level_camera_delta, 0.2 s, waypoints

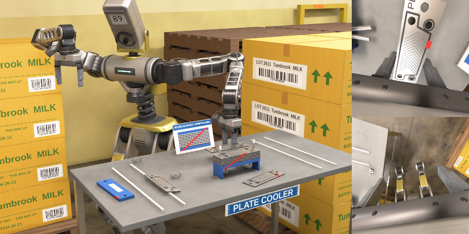R -448 330 1879, 0 100 0, -85 0 52, 110. L 216 601 1840, 0 100 0, -44 0 90, 57. Base. Camera 658, 0 25 97, 100 2 0

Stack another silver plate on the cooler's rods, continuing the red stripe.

R500500500 L501463499500498500482
